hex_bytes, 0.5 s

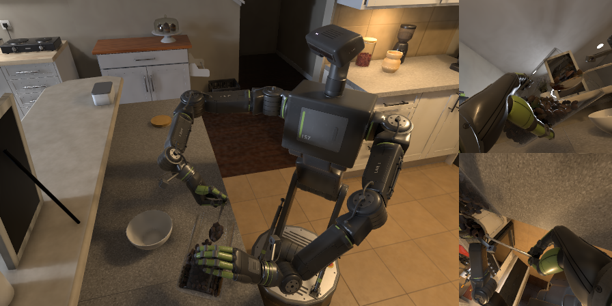R -17 665 638, 96 5 -28, -7 100 -6, 0, tips 16 37 124, 24 49 125, 7 48 123, -10 43 56, -22 41 51. L -56 668 422, -96 24 11, 26 95 19, 96, tips 19 14 122, 19 -111 120, 3 -109 124, -13 -109 119, -28 -103 103. Camera 1727, 0 60 80, 100 0 0

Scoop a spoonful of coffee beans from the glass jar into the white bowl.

5BB7797C680D8337E3FFF8008008008008008008008008008008008008008008008047FE80280080080006B800800800800800800800800800800800800800800800
